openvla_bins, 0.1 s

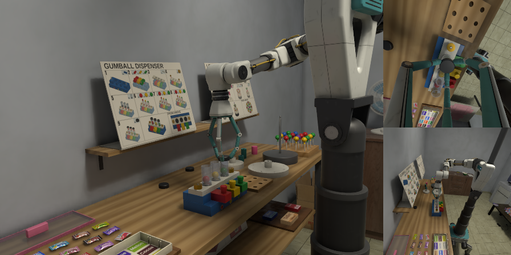R 115 104 1139, 7 99 13, 68 5 -74, 36, tips 0 -24 199, 21 12 199, -22 12 199. Base. Camera 1235, -4 -99 -16

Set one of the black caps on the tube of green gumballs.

129 128 128 128 128 128 31 128 128 128 128 128 128 128 128 128 128 128 128
